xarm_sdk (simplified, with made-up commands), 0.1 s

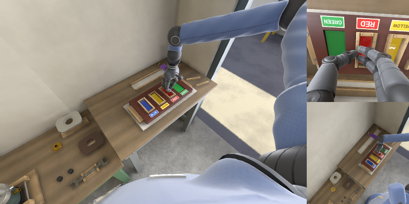R 712 -270 73, 0 0 -100, -44 90 0, 0, tips 0 -13 177, 15 8 178, -15 8 178. Base. Head -13 53. Camera 129 -24 745, 58 -13 -80, -23 -97 0
arm.set_servo_cartesian([711.9, -270.1, 72.9, -179.9, 0.2, -154.1])
arm.set_gripper_position(0)
arm.move_thumb(0.0, -13.2, 176.5)
arm.move_index(15.2, 8.2, 177.9)
arm.move_middle(-15.2, 8.3, 177.8)
base.move(0.0, 0.0, 0.0)
head.move(-13.0, 53.1)

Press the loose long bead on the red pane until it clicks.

arm.set_servo_cartesian([712.1, -270.0, 70.4, -180.0, 0.2, -153.6])
arm.move_thumb(0.0, -6.5, 174.8)
arm.move_index(15.2, 7.7, 176.9)
arm.move_middle(-15.2, 7.8, 176.7)
base.move(0.0, 0.1, 0.0)
head.move(-13.1, 52.9)
